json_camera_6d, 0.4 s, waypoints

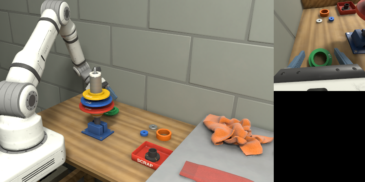R -141 47 1365, 66 74 -14, -53 32 -79, 90. Camera 643, 2 -92 -38
{"arm": {"position": [-0.141, 0.047, 1.365], "rotation": [0.535, -0.593, -0.602, -0.528, 0.321, -0.786], "gripper": 0.090}}

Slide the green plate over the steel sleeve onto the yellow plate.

{"arm": {"position": [-0.143, 0.080, 1.379], "rotation": [0.537, -0.594, -0.600, -0.525, 0.322, -0.788], "gripper": 0.090}}
